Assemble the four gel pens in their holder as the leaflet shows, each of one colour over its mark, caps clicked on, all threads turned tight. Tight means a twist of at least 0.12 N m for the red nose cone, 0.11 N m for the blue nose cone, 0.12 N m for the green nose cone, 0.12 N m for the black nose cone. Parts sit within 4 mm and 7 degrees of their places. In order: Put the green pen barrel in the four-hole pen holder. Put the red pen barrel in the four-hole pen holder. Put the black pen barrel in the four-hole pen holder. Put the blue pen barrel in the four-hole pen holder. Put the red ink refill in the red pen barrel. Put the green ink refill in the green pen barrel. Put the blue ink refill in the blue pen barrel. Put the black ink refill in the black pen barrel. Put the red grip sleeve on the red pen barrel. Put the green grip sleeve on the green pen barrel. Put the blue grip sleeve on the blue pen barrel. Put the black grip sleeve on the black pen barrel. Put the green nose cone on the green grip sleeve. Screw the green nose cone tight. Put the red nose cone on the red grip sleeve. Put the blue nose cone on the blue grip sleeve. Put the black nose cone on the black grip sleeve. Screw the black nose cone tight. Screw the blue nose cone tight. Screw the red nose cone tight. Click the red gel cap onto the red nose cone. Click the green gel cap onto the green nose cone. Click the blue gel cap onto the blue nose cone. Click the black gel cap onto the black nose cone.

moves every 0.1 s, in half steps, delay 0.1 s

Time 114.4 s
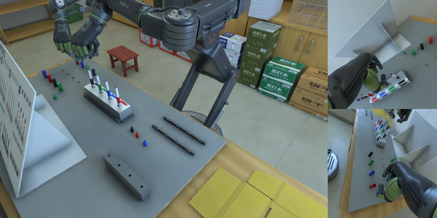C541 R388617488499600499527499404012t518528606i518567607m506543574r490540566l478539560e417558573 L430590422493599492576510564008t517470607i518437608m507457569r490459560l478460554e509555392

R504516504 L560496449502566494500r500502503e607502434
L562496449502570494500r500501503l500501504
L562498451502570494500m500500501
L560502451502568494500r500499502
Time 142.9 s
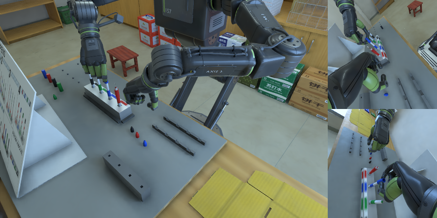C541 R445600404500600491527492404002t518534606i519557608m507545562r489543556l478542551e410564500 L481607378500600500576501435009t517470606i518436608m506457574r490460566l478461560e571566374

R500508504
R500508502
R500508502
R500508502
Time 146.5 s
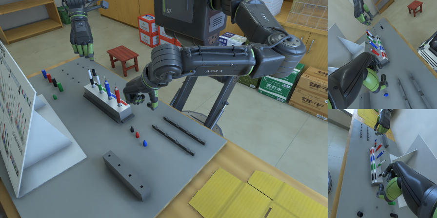C541 R425601444498600496527496404013t517527606i518567608m506544574r490540566l479539559e405563541 L481607378500600500576501435009t517470606i518436608m506457574r490460566l478461560e571566374

R457572583504500500500
R469562560e518496552
R486550531
R497532510502500500500
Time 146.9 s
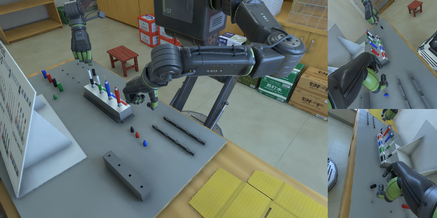C541 R416616461498600498527499404013t517527606i518567608m506544574r490540566l479539559e410563559 L481607378500600500576500435009t517470606i518436608m506457574r490460566l478461560e571566374

hold
hold
R502498500
hold
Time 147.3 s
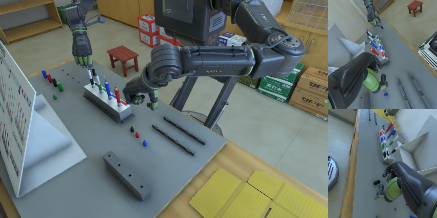C541 R415621462498600499527500404013t517527606i518567608m506544574r490540566l479539559e411564559 L481607378500600500576501435009t517470606i518436608m506457574r490460566l478461560e571566374

R502508500
R502524498
R502534498
R502534500
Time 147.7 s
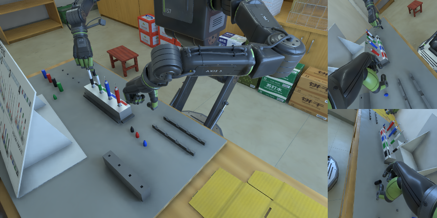C541 R415624462498600499527500404013t517527606i518567608m506544574r490540566l479539559e411565559 L481607378500600500576500435009t517470606i518436608m506457574r490460566l478461560e571566374

R502522502t500505500i500495500
R502508502
Ri500495500
Ri500495500
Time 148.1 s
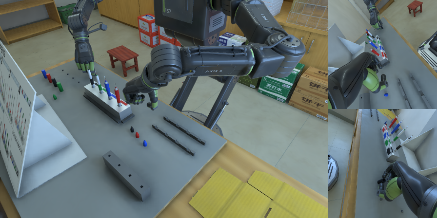C541 R415628462498600500527500404007t517531606i518563608m506544574r490540566l479539559e411567558 L481607378500600500576500435009t517470606i518436608m506457574r490460566l478461560e571566374

R502498500t500501500i500495500
Rt501502500i501495500
Rt500503500i501494499
Rt500501499i500498498
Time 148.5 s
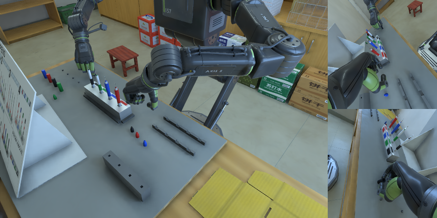C541 R415628462498600499527500404003t518533606i518558609m506544574r490540566l479539559e411567558 L481607378500600500576500435009t517470606i518436608m506457574r490460566l478461560e571566374

Rt500503498i500496497m500500498r500500498l500501498
Rt501507496i501494496m500500497r500500497l501500497
Rm500500497r500500497l501500497
Ri501493497m500500497r500500497l501501497
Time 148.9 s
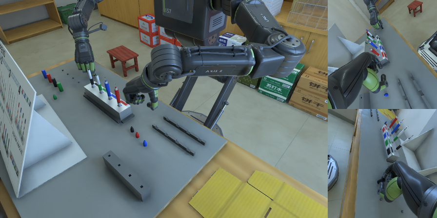C541 R415628462498600499527500404002t517534606i518557608m506544572r490540564l479539557e411567558 L481607378500600500576500435009t517470606i518436608m506457574r490460566l478461560e571566374

Rt500503499i501495498m500500497r500500497l500500498
Rm500500497r500500497l500500498
Rm500500497r500500497l500500498
Rt500502499i501496498m500500497r500501498l500501498
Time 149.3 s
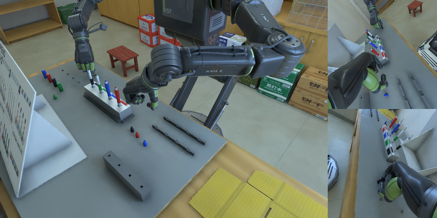C541 R415628462498600499527500404002t518534606i518557608m506544569r490540560l479539554e411567558 L481607378500600500576500435009t517470606i518436608m506457574r490460566l478461560e571566374

Rm500500497
Rm500501498r499501499l500501500
Rr499501499
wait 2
R502498500
hold
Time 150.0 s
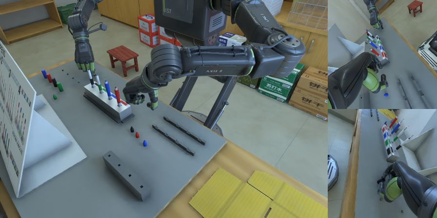C541 R415628462498600499527500404002t518534606i519558608m506545565r490542558l478541553e411567558 L481607378500600500576500435009t517470606i518436608m506457574r490460566l478461560e571566374

hold
R502498500
hold
hold
